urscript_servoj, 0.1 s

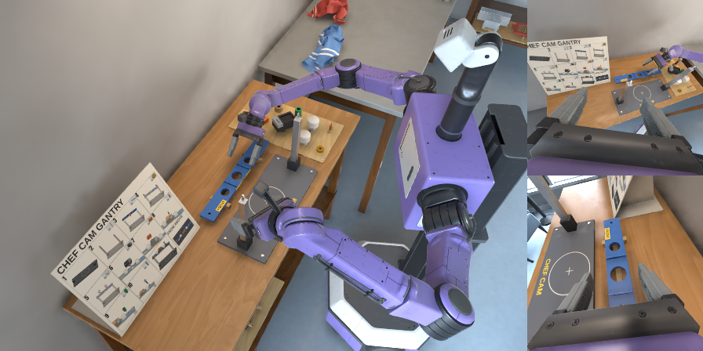R joints 68 45 102 73 104 57 -75, 646 -153 59, 28 72 -64, 93 -37 -1, 78. L joints 142 73 64 94 106 80 -50, 550 315 407, 51 -57 -64, -74 -67 0, 94. Torso joints 688. Camera 488 899 1269, 5 -63 -78, -100 -9 1
servoj([1.1869, 0.7851, 1.7834, 1.2804, 1.8081, 0.9863, -1.3028]) # right
rq_move(42) # right
servoj([2.4841, 1.2692, 1.1117, 1.6355, 1.8451, 1.4050, -0.8739]) # left
rq_move(0) # left
set_torso([0.688])

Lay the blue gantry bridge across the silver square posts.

servoj([1.1962, 0.7357, 1.7721, 1.2459, 1.7912, 0.9662, -1.2751]) # right
